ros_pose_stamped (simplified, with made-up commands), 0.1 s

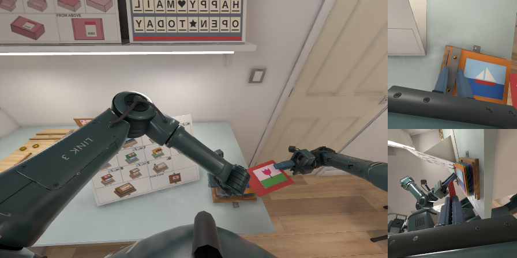R 450 -313 102, -21 97 -14, 3 -14 -99, 3. L 405 -77 59, 49 7 -87, 11 -99 -1, 18. Base. Head 4 39. Camera 115 6 558, 78 5 -63, 7 -100 0
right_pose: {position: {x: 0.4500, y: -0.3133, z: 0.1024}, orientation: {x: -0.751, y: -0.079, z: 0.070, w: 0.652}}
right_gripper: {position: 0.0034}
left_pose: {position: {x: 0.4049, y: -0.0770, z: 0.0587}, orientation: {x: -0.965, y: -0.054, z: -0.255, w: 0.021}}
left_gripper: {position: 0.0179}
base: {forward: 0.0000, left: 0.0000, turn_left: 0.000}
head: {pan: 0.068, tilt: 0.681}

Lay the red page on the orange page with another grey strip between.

right_pose: {position: {x: 0.4499, y: -0.3133, z: 0.1024}, orientation: {x: -0.751, y: -0.079, z: 0.071, w: 0.652}}
right_gripper: {position: 0.0000}
left_pose: {position: {x: 0.4050, y: -0.0769, z: 0.0589}, orientation: {x: -0.965, y: -0.054, z: -0.255, w: 0.021}}
left_gripper: {position: 0.0329}
base: {forward: 0.0000, left: 0.0001, turn_left: 0.000}
head: {pan: 0.068, tilt: 0.678}
